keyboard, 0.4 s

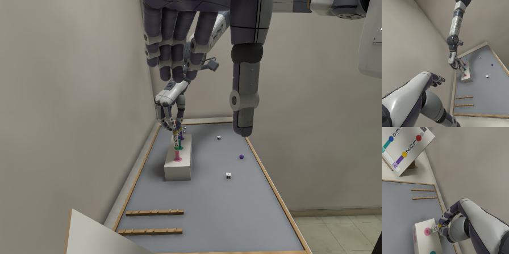R -64 221 535, 0 100 0, -72 0 -69, 5, tips 15 35 125, 24 53 125, 7 57 126, -10 41 66, -21 39 59. L 16 45 198, -11 97 23, 39 26 -88, 96, tips 15 12 123, 21 -106 124, 4 -106 125, -13 -107 122, -28 -104 102. Base. Camera 408, -3 39 92, 100 7 0

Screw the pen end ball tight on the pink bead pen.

R> d1 f1 e10 x5 thumb 0 5 -2 index -1 -3 -1 middle -1 -3 -2 ring 0 0 -4 little 1 1 -3
